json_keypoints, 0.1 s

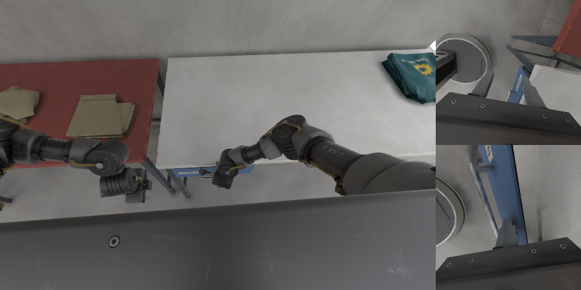R 416 -43 734, 45 -1 -90, 90 -2 45, 0. L 312 253 892, 17 -1 -99, 99 -2 17, 60. Base. Camera 113 -5 1582, 47 -4 -88, -7 -100 0
{"right": {"points": [362.2, -41.5, 841.8, 406.7, -42.6, 730.0, 424.6, -43.0, 738.9]}, "left": {"points": [291.7, 254.2, 1010.0, 351.7, 252.5, 898.6, 272.8, 254.0, 884.9]}, "base": [0.0, 0.0, 0.000]}

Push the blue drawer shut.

{"right": {"points": [368.2, -42.5, 841.2, 413.5, -44.0, 729.7, 431.5, -44.4, 738.8]}, "left": {"points": [292.7, 254.3, 1009.6, 352.6, 252.5, 898.2, 273.7, 254.1, 884.6]}, "base": [-0.2, 0.0, 0.000]}
